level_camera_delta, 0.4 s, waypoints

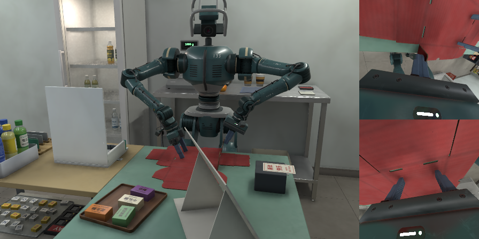R 14 541 1384, 41 91 -8, 20 0 98, 79. L 226 502 1429, -42 91 7, -88 -42 20, 0. Base. Camera 559, 0 26 96, 100 1 0

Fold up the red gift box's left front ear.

R499517501501501501501 L450519510493500463501 B500500500
